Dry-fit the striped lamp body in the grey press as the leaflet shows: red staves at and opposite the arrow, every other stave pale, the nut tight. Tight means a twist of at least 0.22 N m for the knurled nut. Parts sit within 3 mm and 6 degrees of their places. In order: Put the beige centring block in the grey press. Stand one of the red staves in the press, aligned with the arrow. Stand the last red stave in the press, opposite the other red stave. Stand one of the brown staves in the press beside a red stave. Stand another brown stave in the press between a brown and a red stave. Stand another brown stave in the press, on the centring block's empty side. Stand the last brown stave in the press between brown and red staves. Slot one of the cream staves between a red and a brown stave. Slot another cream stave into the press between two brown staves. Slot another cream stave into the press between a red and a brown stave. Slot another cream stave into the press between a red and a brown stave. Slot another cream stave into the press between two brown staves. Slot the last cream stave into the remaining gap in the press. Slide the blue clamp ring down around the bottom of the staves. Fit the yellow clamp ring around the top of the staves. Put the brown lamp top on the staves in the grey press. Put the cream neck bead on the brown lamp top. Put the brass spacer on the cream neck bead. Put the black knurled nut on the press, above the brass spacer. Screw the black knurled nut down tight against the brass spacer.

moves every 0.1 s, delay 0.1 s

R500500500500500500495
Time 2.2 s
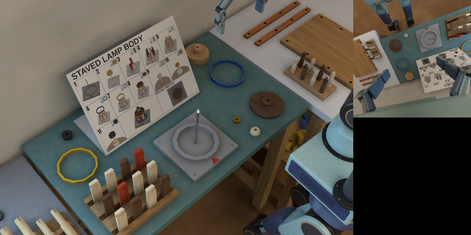C553 R544706495500600500422500438138e610629438

R498506505500501500500
R496515513501503501484
R492527525502505501500
R490538534502507502484
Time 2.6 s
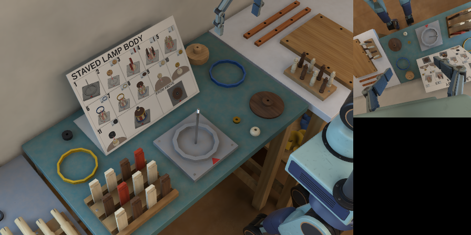C553 R543711499499600501420500440123e609630439

R487546540503508502500
R487548543503509502483
R487547543504509502500
R487548543504509503483
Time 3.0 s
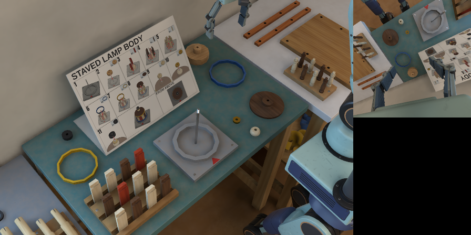C553 R537733518498600504412500452100e594635453

R487547543504509503500
R487547543504509502483
R486548543505509502500
R486548542505509502483
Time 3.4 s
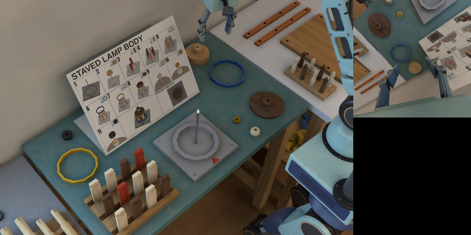C553 R531754537496599510406500465077e581646467

R487547543505509502500
R487548544505509502484
R487547543504508502500
R487546541504508502490
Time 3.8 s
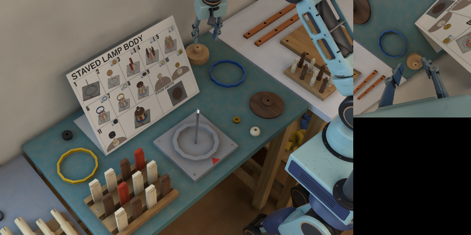C553 R526772553496599515403500476056e572659477

R489539535504507501500
R491530526504505501500
R494517516503503501500
hold
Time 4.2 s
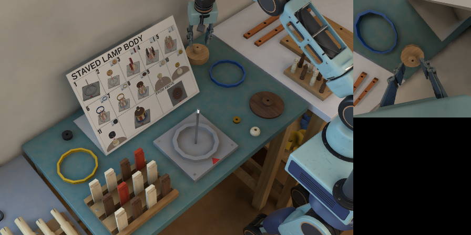C553 R522788566497598519401500485050e565676487

hold
R500499500
hold
R499503500501501501500
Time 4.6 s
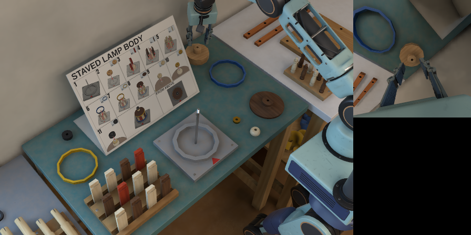C553 R521788567497598520401500486050e565678488

R499507499
R499511498
R499513499
R499512500
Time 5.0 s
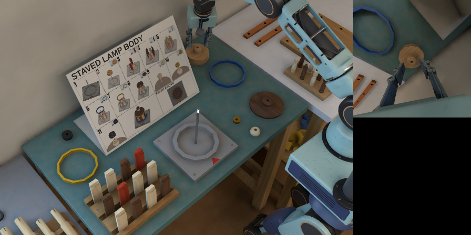C553 R521792567496598521401499486050e564679488

R500508500
R500504500
hold
hold
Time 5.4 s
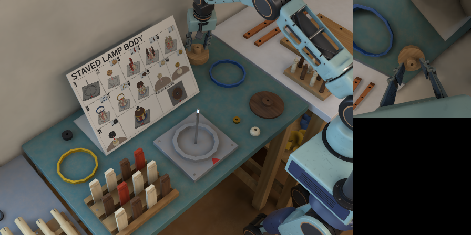C553 R521795567496598521401499486050e563681489

R500500500500500500470
hold
hold
hold
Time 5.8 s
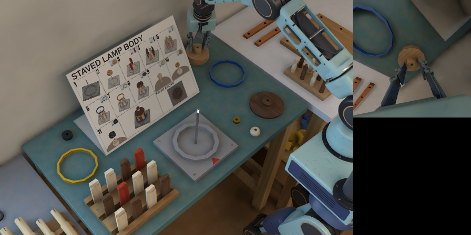C553 R521795567496598521401499486034e563681489

hold
hold
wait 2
R501489499500502500500
R502478496500504500500
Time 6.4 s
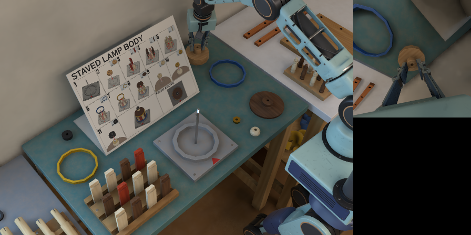C553 R521795567496598521401499486030e563681489

R506466487500507500500
R511462476500510500500
R515461465500512500500
R517464456499513499500
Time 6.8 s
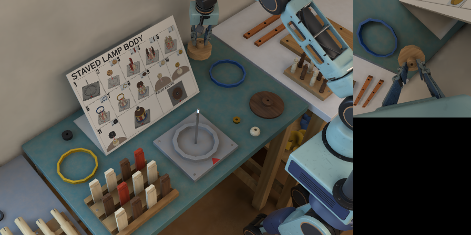C553 R524782561498598521400499497029e565670481

R517468451499513499500
R516471448499513499500
R513474446499514499500
R510476444499514499500
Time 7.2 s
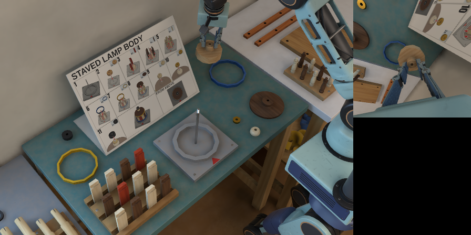C553 R531768541502598521401498516029e569652463

R506478443499513499500
R503479442499513499500
R499479441499514499500
R495480441499514499500
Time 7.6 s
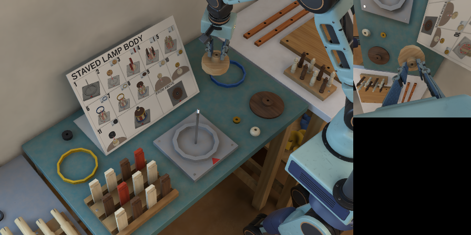C553 R534758516506598520406498535029e576641446

R491481442499514499500
R487482443499514499500
R483482443499513499500
R479482444500513500500
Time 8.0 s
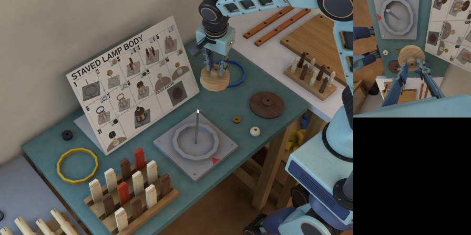C553 R531750491510598518416499554029e584636433

R477485446500513500500
R477488450499512500500
R480494461499510500500
R485500474499507500500e489506488
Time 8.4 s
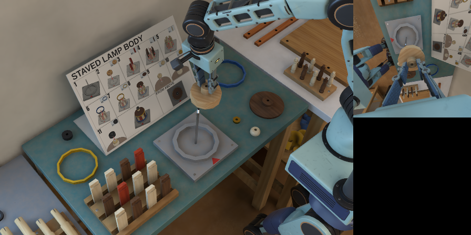C553 R522743468514598516427499569029e584636426

R491502487500504500500e492504492
R497501495
hold
hold
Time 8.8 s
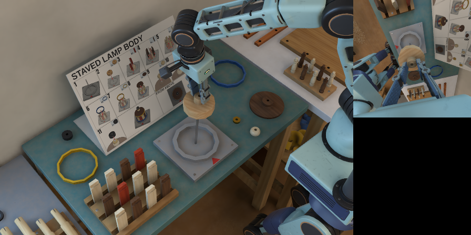C553 R518744461515598515433499574029e581637423

R499503501499499500500
R499506501500497499500
R499508501500497499500
R500510500500497500500
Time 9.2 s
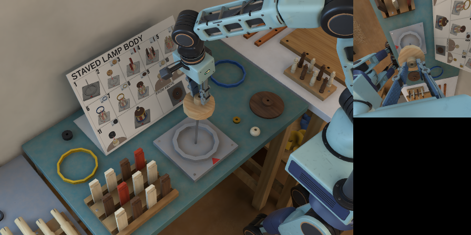C553 R518745461515598515431500572029e580638423

R500515500500497501500
R500522500500497500500
R500532499500497500500
R500540499500497500500
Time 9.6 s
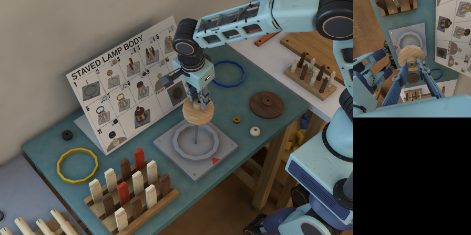C553 R517752461515598515428500569029e578639423

R500545500501497500500
R500547500500498501500
R500546500
R500543500500499501500
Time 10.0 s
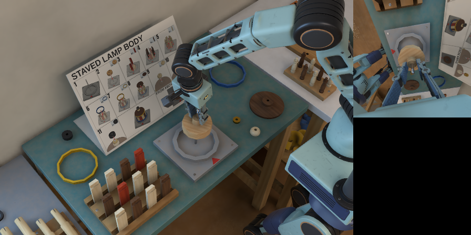C553 R517771461514598516425500567029e568646422

R500536500
R500526500
R500517500
R500511500
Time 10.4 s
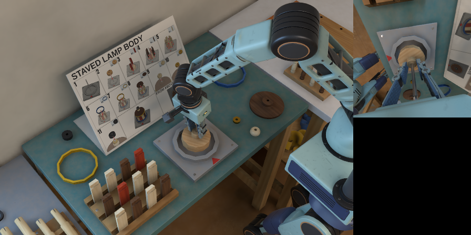C553 R517787461514598517425499566029e559653422

R500505500
hold
hold
R500500500
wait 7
R500500500500500500517
hold
hold
hold
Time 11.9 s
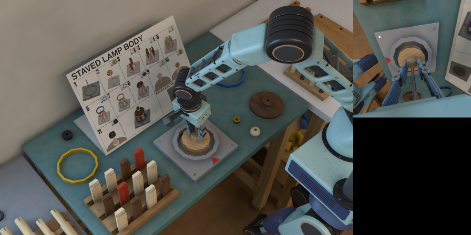C553 R517790461514598516425499566029e557655422

hold
hold
hold
hold
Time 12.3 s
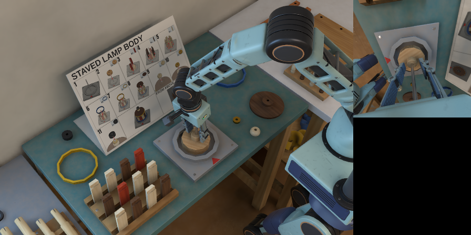C553 R517790461514598516425499566046e557655422

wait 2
R499491499
R495483497499501501495
R483477490498502502500
R470476484496503502489
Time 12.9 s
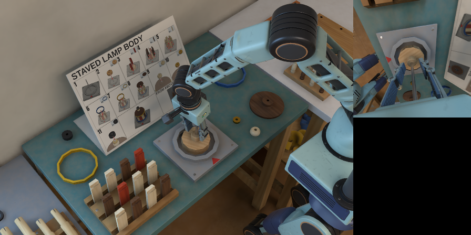C553 R516787460513598516425499566046e559653422

R459478478495504503500
R451480474495504505495
R449481472495504505500
R448483472495504505495
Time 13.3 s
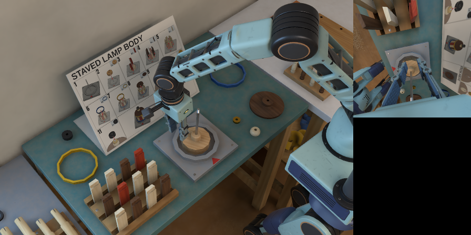C553 R497776450508599508429500571031e557654421

R450488473495504505500
R454492475496503505500
R467499482497502504500
R481506490497502503500
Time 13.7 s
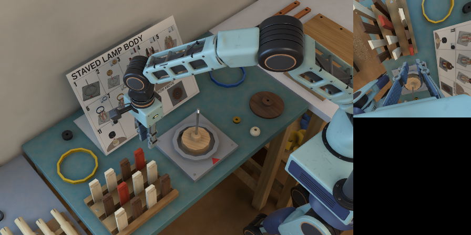C553 R478771439503600502433500574026e552660420

R491506496
R497502499500500501497
hold
hold
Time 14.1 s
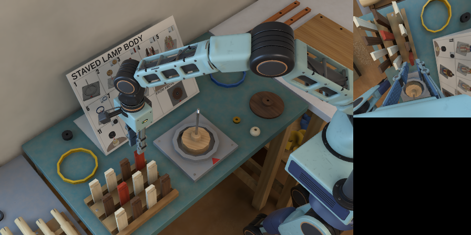C553 R473772436500600500434500575023e549663420

hold
hold
R500504501
R500509501
R500513501
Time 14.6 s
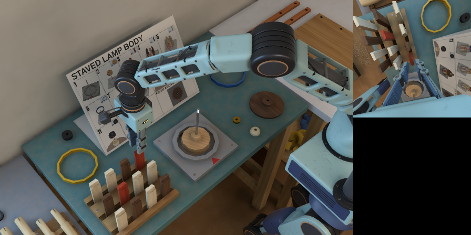C553 R473774437500600500434500575023e549664420

R500513500
R500510500
R500506500
hold
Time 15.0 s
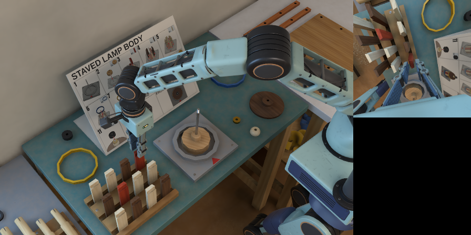C553 R473778437500600500434500575023e548666420

hold
R500500499500500500477
hold
R500500500
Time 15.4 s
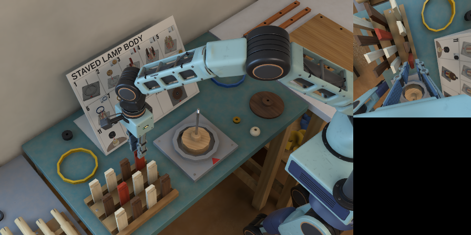C553 R473779437500600500434500575016e547666420

hold
hold
hold
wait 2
R500489500
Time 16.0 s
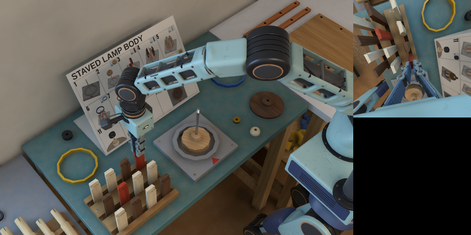C553 R473779437500600500434500575009e547666420

R502479500
R512476502
R525479505
R541482509
